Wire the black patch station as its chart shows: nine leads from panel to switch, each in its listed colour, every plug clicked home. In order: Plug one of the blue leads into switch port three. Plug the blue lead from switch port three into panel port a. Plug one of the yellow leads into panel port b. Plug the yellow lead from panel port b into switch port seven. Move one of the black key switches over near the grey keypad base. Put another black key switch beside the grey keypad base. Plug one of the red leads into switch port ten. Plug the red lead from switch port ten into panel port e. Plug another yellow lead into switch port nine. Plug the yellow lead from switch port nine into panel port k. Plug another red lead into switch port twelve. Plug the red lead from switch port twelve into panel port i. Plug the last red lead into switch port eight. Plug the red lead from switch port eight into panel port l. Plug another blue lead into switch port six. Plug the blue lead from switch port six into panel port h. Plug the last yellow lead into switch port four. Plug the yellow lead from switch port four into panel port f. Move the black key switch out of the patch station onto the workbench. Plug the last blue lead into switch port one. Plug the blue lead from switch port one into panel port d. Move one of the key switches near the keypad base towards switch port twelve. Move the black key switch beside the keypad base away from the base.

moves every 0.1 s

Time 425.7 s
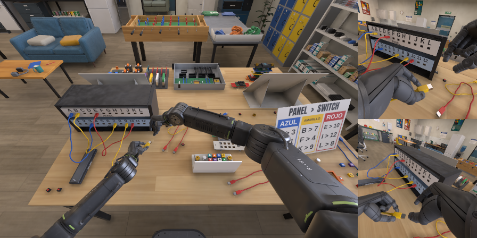C549 R473636351463590475445501583011t513522605i513556606m506536562r492534555l482532550e566587303 L462655343554564554570500429004t512473604i513450606m506463556r491465550l482466545e415620239 E500548

B481466501
B478460501
B479463501
B485473500
B493488500
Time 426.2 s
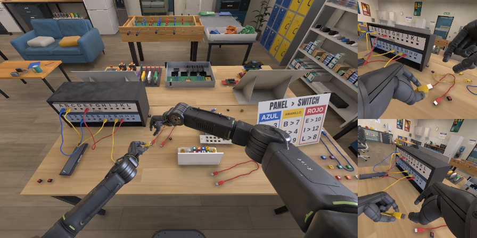C548 R471635352462589476445499583011t513522605i513556606m506536562r492534555l482532550e561587305 L460654345554565554570501429004t512473604i513450606m506463556r491465550l482466545e410620242 E500548

hold
hold
hold
hold
hold
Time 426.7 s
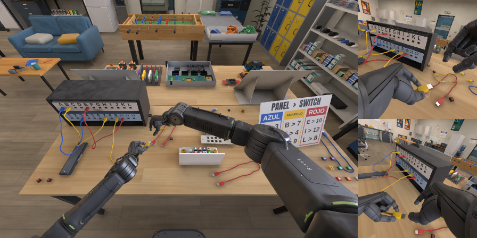C549 R473636351463590475445501583011t513522605i513556606m506536562r492534555l482532550e566587302 L462655343554564554570500429004t512473604i513450606m506463556r491465550l482466545e415620239 E500548

L504498497500500500500
hold
hold
hold
hold
